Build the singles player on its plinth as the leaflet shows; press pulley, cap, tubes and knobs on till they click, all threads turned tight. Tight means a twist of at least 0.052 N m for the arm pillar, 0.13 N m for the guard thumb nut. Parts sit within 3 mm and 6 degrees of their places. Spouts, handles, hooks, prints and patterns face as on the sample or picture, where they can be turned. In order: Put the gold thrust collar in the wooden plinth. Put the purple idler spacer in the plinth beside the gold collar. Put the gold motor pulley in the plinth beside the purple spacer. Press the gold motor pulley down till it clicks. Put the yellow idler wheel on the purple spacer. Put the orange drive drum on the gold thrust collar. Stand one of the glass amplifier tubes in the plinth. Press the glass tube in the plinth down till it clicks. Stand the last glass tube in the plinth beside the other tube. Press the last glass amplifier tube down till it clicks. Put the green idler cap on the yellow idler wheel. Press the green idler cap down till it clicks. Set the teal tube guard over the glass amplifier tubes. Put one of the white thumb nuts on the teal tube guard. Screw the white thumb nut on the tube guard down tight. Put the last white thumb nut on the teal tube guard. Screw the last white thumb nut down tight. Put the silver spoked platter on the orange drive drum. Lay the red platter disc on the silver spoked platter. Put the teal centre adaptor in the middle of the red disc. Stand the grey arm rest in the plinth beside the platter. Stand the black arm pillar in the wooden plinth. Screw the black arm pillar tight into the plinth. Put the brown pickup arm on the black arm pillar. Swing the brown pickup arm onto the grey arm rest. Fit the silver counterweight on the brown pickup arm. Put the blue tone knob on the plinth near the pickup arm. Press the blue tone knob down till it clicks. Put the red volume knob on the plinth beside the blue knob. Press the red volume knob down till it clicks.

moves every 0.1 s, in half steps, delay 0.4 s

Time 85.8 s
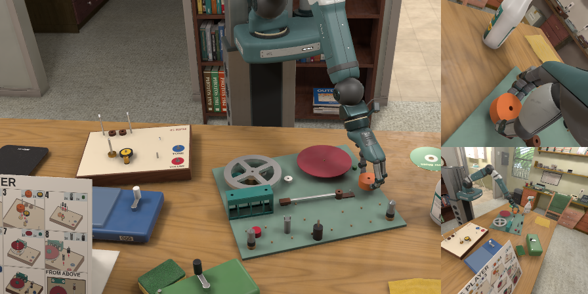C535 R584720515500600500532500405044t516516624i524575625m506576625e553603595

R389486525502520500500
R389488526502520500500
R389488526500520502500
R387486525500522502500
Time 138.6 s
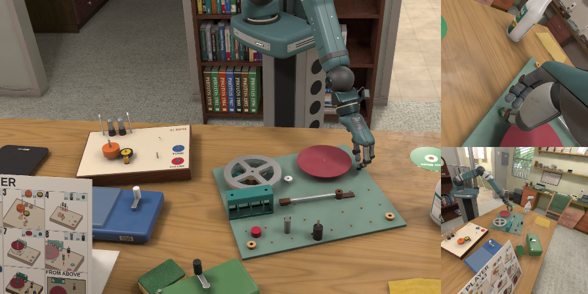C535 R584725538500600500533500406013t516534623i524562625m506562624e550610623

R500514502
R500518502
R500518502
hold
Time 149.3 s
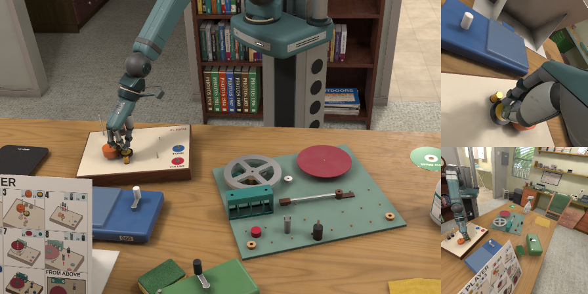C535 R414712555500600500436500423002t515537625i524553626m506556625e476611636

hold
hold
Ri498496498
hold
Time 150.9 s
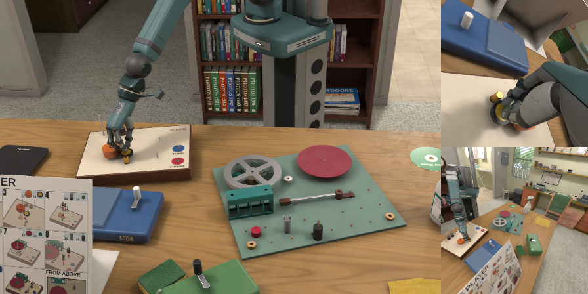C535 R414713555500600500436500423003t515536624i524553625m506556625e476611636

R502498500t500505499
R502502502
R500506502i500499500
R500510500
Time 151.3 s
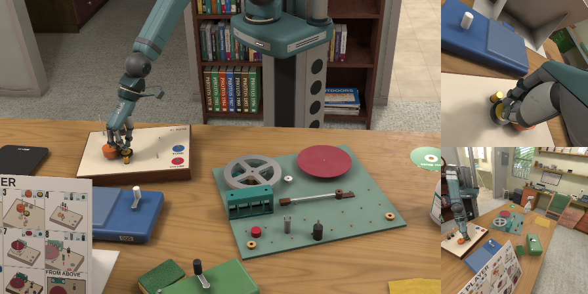C535 R414712555500600500436500423003t515536625i524553625m506556625e477611636

R500510500
R500510500
hold
Ri499497499m500497499
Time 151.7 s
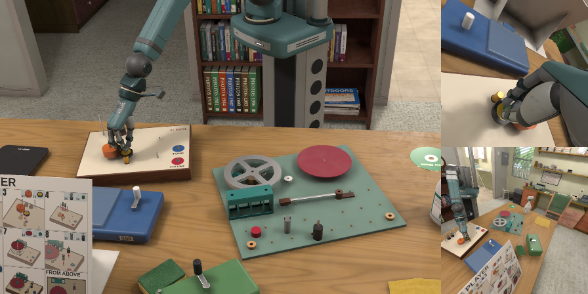C535 R415713555500600500436500423003t515536625i524553625m506556625e477611636

hold
Rt500503498i499498499m500498499
Rt500501500i500499500m500499500
Rt500499500i500502500m500501500
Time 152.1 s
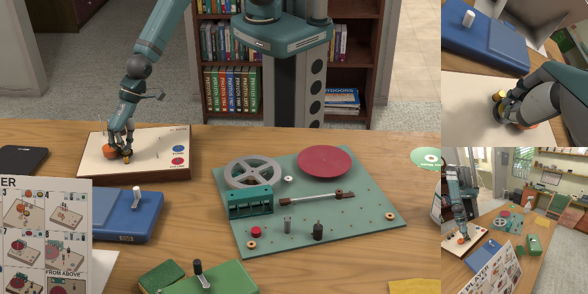C535 R415714555500600500436500423004t515536625i524553626m506556625e476612636

Rt500497500i500504500m500503500
Rt500495500i500506500m500505500
Ri500509500m500506500
Rt501499500i500506500m500504500
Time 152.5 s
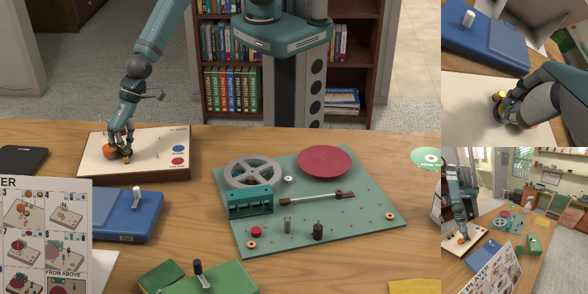C535 R415714555500600500436500423004t515535625i524553626m506556625e476612636

Ri500502500m501500500
R500496500
R500482502t500501500
R501468506t500496500i500505500m500505500
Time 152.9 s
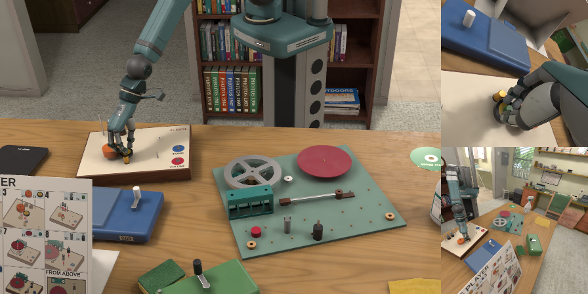C535 R415714555500600500436500423014t514531625i524559626m506561626e476612636

R509468525t500485500i500515500m500515500
R516482540500502500500
R515500534
R508516519500502500500
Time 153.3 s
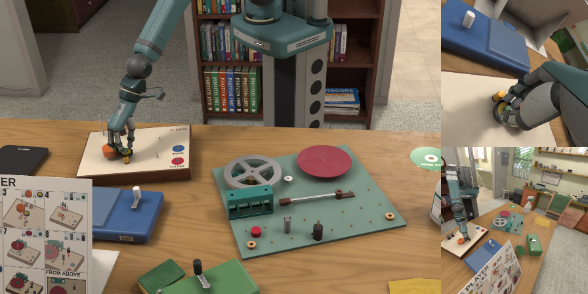C535 R415713555500600500436500423014t515532625i524561626m507561626e477611636

R502516508
R501506504
hold
hold
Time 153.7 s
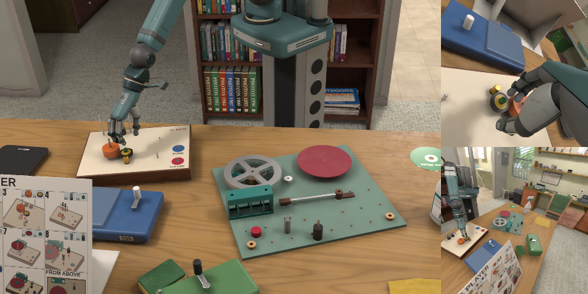C535 R417708561500600500435500424042t515518625i524575626m507575626e479604640

hold
hold
hold
R500502500
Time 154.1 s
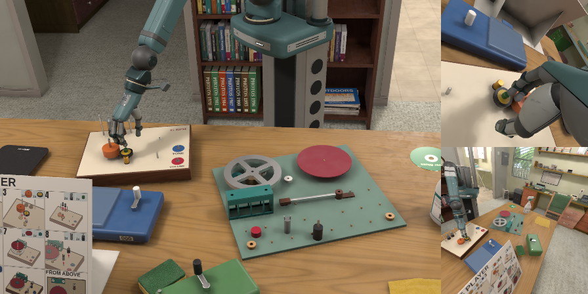C535 R418710563500600500435500424044t515517625i524576626m507576626e478604640

R500512500
R500522502
R503526504
R504532507
R504542507
R504548509i500501501
R504548511
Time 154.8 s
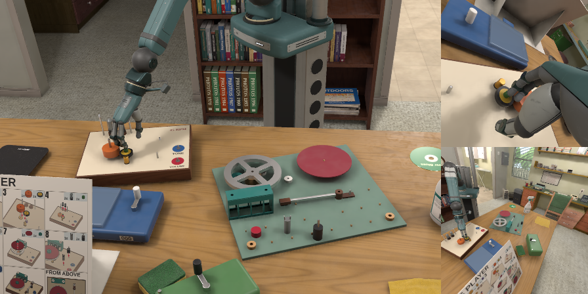C535 R418712562500600499435499424044t515517625i524575625m507576626e478605640

Ri500503501
hold
hold
R501528506i501502502
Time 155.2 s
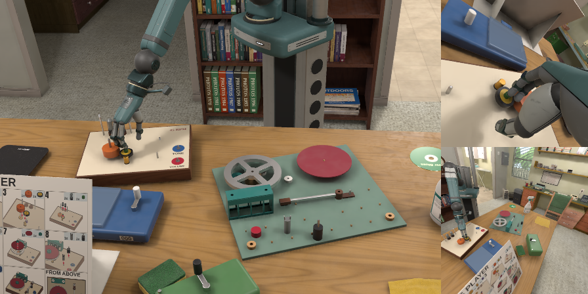C535 R418713562497600496435495424044t515517625i524575624m507576626e478605639

R498508502
R496488499i501502503
R494474493t500507499i501497501m500493499
R484478473504498499500t500513500i500487500m500487500
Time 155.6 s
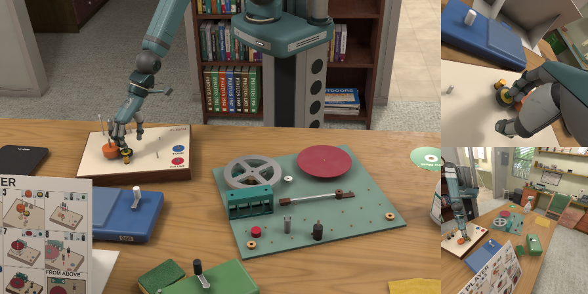C535 R418713562497600495435494424044t515517625i523576624m507576626e478605639

R477500456502496500500t500513500i500485499m500488500
R483524465t500510500i500491499m500495500
R493534487t500505500i500495500m500496500
R500522500t500502499i500497499m500497499
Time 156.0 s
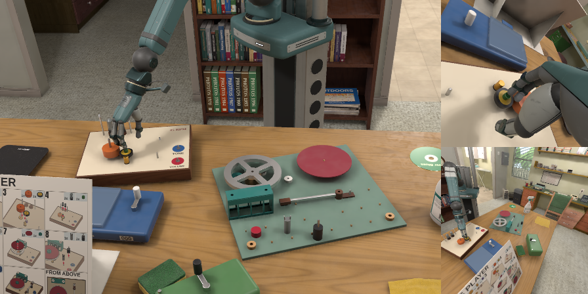C535 R417710562500600499435499424043t515518625i524577627m507575625e479604640

Rt501510497i499493498m499493498
Rt500501500i500499500m500499500
Rt500498501
Rt499496501i500503501
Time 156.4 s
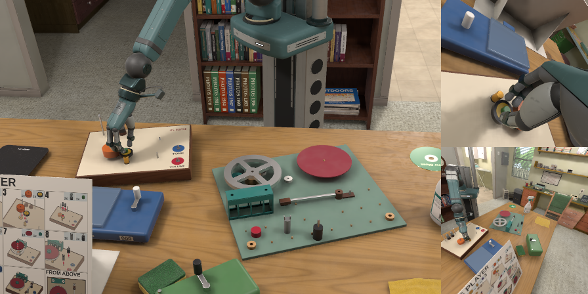C535 R414714555500600500436500423017t515531625i524563626m507564625e476611636

hold
Rt500499500
hold
Rt500506500i500495500m500495500
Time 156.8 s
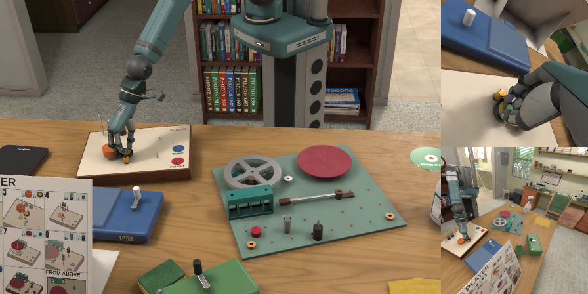C535 R414715555500600500436500423012t515534624i524560625m507560625e476612636

hold
Rt500506500i500494500m500495500
Rt500501500i500494500m500499500
Rt500500499i500494499
Rt500506499i500498499m499497499
Rt500507498
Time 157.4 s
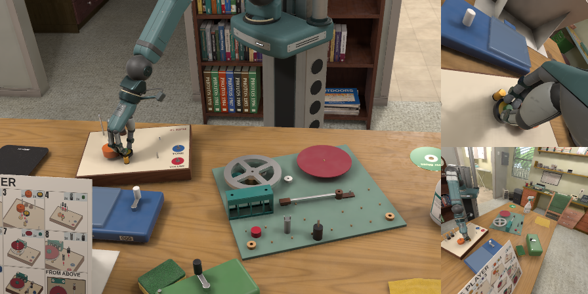C535 R414715555500600500436500423008t515535625i524557626m507558626e476612636

hold
Rm500497499
Ri499498499
hold
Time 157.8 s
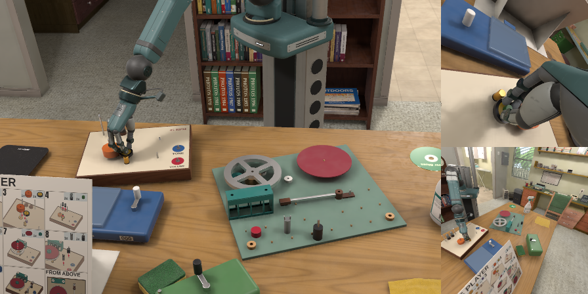C535 R414715555500600500436500423006t515534625i524554626m507557626e476612636

R500496500
R500494500
R500494500
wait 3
Rt500503499i500499500m500498499
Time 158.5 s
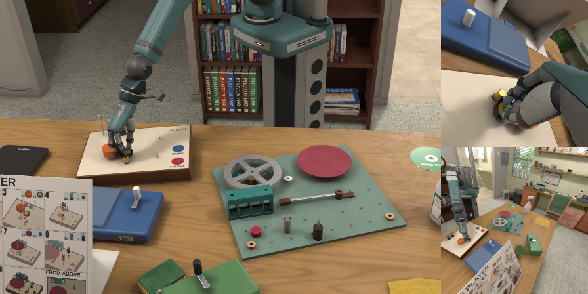C535 R414714555500600500436500423006t515536625i524556625m506557626e476612636

Rt500499500i500501500m500500501
Rt500498500i500502500m500502500
Rt500496500i500505500m500504500
R500500500t500495500i500505500m500505499
Rt500497500i500505500
Rt500499500
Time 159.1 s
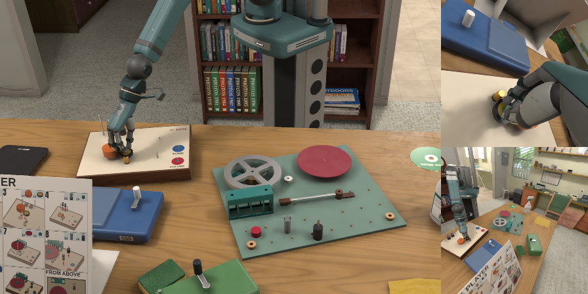C535 R414714555500600500436500423007t515535625i524556625m506558627e476611636

Ri500501500
R502488500
R504466497
R516452491502494502500t500489500i500511500m500511500
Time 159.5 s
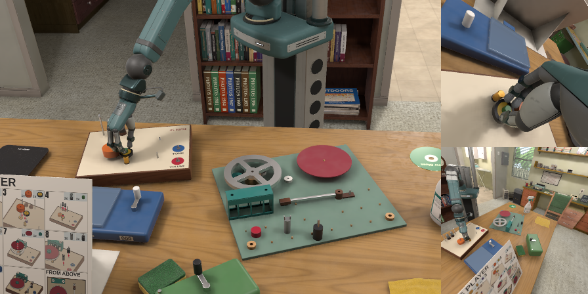C535 R414714555500600500436500423016t515531625i524561625m506562626e476611636

R538454476503486504500t500482500i500519500m500518500
R563468461503480505500
R581486449504474507500
R592498441504470507500
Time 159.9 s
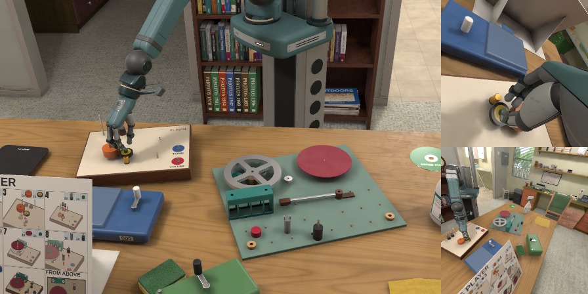C535 R415709555500600500437500423017t515531625i524562625m506563626e477609637

R596502438504470509500m500501499
R596504440502470510500
R596504440502470510500
R596504440502470510500
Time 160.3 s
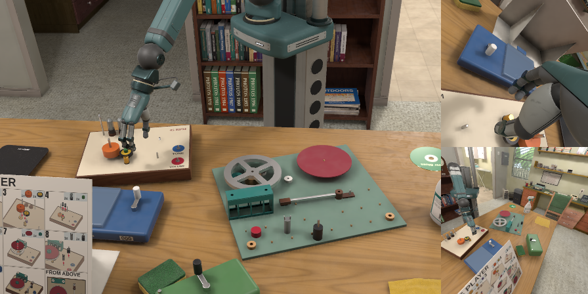C535 R429703546495600502451499413052t515514625i524580625m506580626e484605635

R598502439502470510500
R598502439502470510500
R598502439502470510500
R596504440502472510500
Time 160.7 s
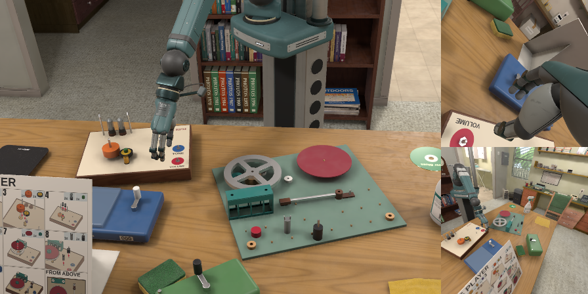C535 R452704532486599502475498403053t515513625i524581625m506581625e494607628

R596502440500472510500
R596502442500472510500
R598502441500472510500
R594504442500472510500
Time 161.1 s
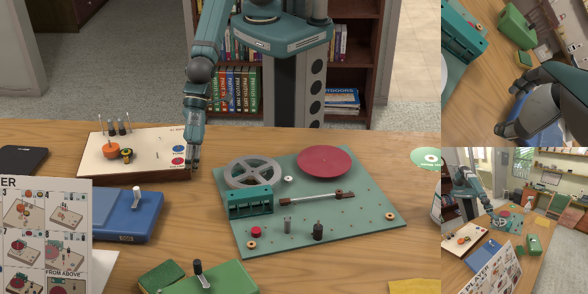C535 R472705518479598499497499400053t515513625i524581625m506581625e503611622

R591504445498474509500
R577504456497480507500
R555506469499486504500
R529506482498492502500
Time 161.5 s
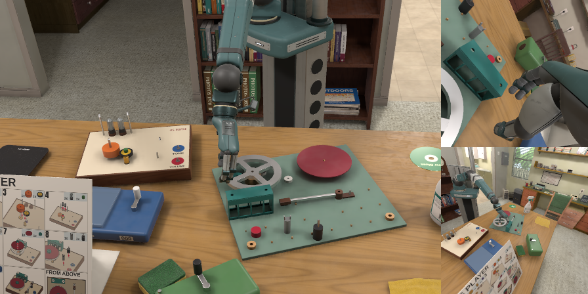C535 R489705507473596495516500401053t515513625i524581625m506581625e509617618

R513504493
hold
R502500500500500500500
R500500500
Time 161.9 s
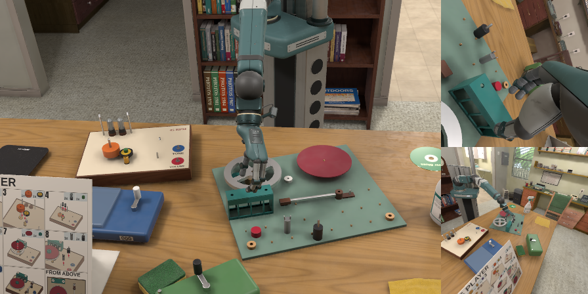C535 R504707498469595490530500405053t515513625i524581625m506581625e517627613

hold
R498506500
R498520500
R498532500
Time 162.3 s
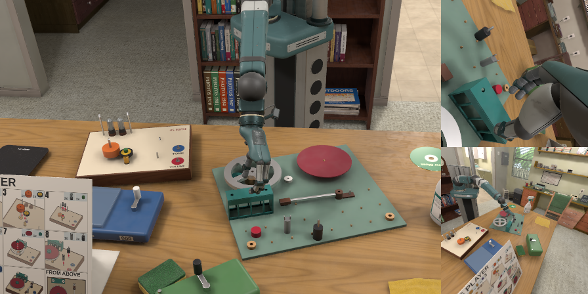C535 R504707498469595490530500405053t515513625i524581625m506581625e517628613

R498532500
R498528502
R500522500
R500514500
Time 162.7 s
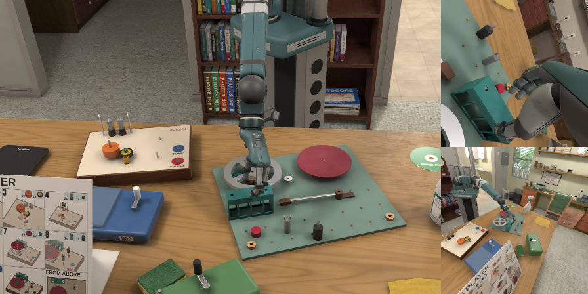C535 R504710498469595490530500405053t515513625i524581625m506581625e517629613

R500508500
hold
hold
Rt500505500i500495500m500495500
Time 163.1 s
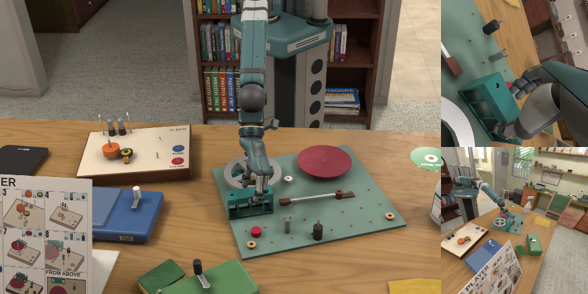C535 R504715498469595490530500405053t515513625i524581625m506581625e517633612

hold
Rt500505500i500495500m500495500
Rt500505500i500495500m500496500
Rt500504500i500495500m500496500
Rt500504500i500495500m500496500
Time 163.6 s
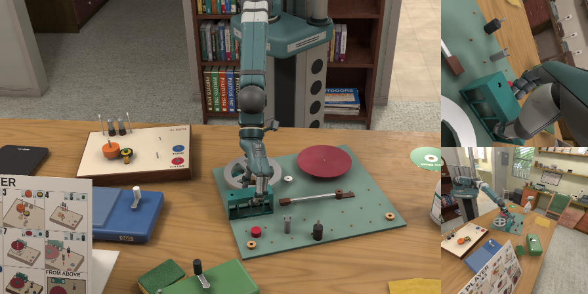C535 R504716498469594490530500405049t515515625i524579625m506579625e517633612

Rt500500499i499500500m500496501
Ri500501500m500496501
Rm500495500
Rt500502500i500498500m500499499
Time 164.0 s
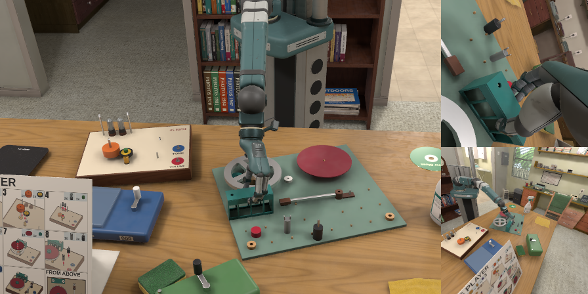C535 R504716498469594490530500405039t515520625i524574625m506574625e517633612

Rt500508499i500495499m500498498
Rt501514498i499493499m500496498
Rt501514498m500494499
Ri499494499m500494499
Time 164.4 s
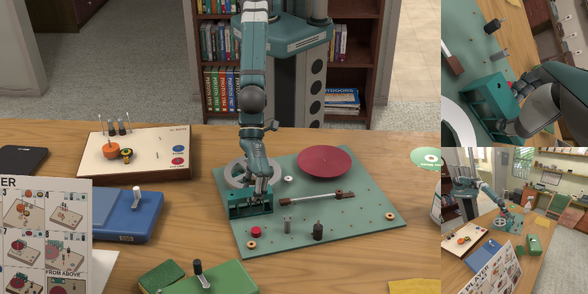C535 R504716498469594490530500405038t515518624i524574626m506569626e517633612

Rt501513498
Ri500493499
hold
R500486502
R501466504
R504446511
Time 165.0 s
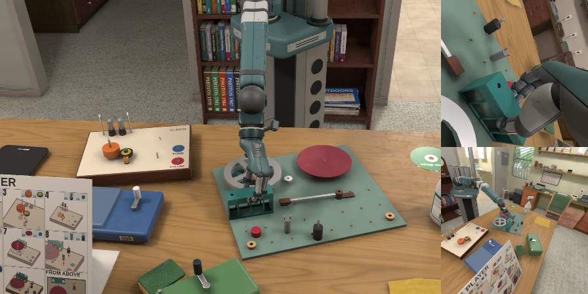C535 R504716498469594490530500405035t515521624i524572625m507570625e517633612

R507436525
R511438547500498500500
R519448572
R523458591502498500500
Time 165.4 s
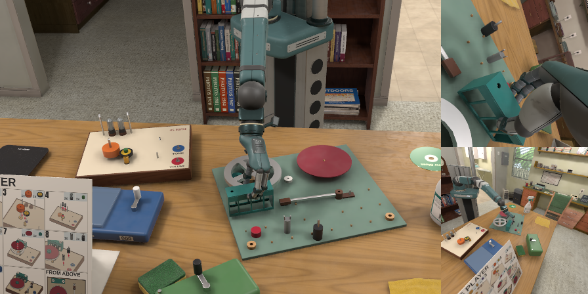C535 R504712499469594490530500405035t515521624i524572626m507570626e517631612

R524466599502498500500
R524470601502498500500
R524470601502496500500
R527470603
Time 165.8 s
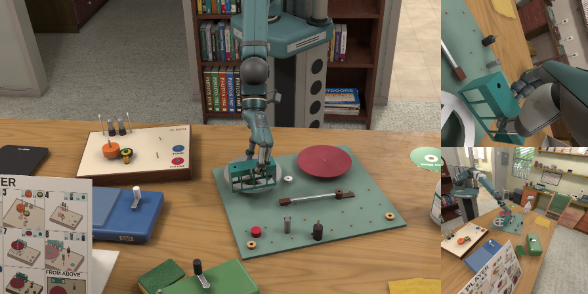C535 R507700511469594489531499405035t515521624i524572626m507570626e518611619

R526470601502496500500
R524470601
R524470601502496500500
R526472601502496500500
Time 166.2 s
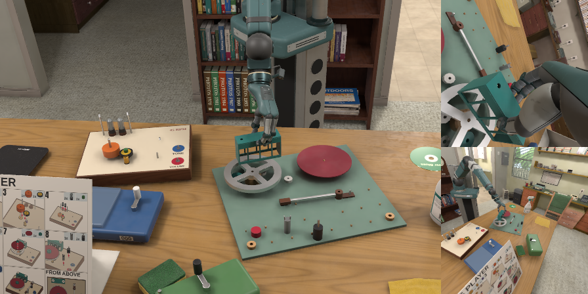C535 R513693532469594489533500406035t515521624i524572626m507570626e521591633

R526470601502496500500
R526470599502496500500
R523472595502494500500
R521478582
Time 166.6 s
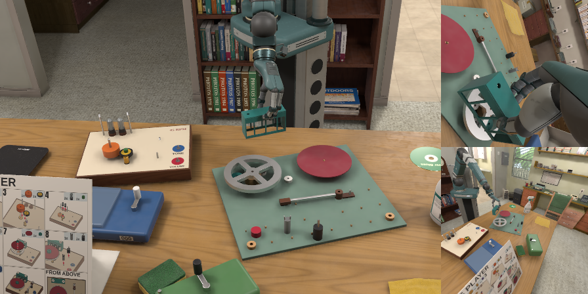C535 R518687554469594488536499407035t515521624i524572626m507570626e523577648

R516482558502496500500
R509488533
hold
R500498502
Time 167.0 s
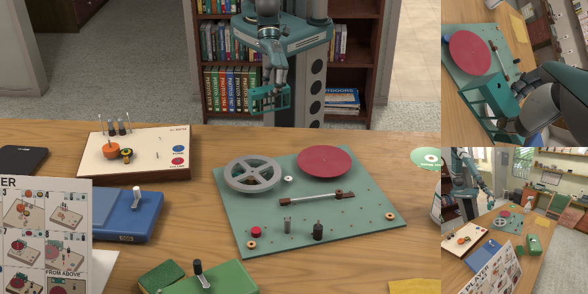C535 R523681575470594487539500408035t515521624i524572626m507570626e525568667

hold
hold
B500500498
R500500500 B500500491
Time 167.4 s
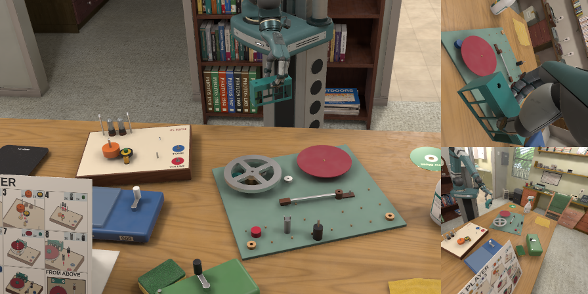C535 R525680581470594487540500409035t515521624i524572626m507570626e525566675

B500500480
B500500469
R498498500 B500500460
B500500452
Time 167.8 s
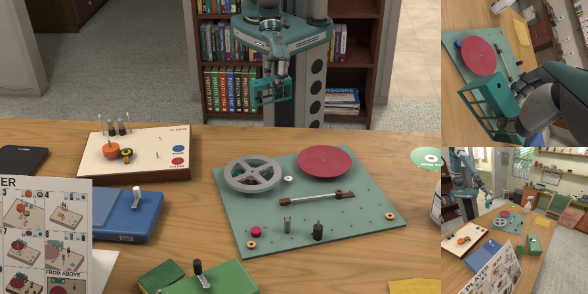C535 R525679581470594487540500408035t515521624i524572626m507570626e525566675

B500500444
B500500436
R498498502 B500500430
B500500426
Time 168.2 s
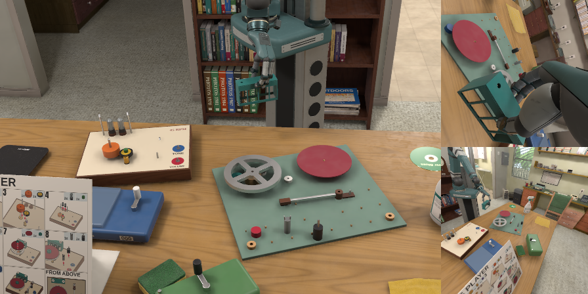C535 R512680583469594490531500405035t515521624i524572626m507570626e523566676

B500500423
R498498500 B500500420
B500500419
B500500420
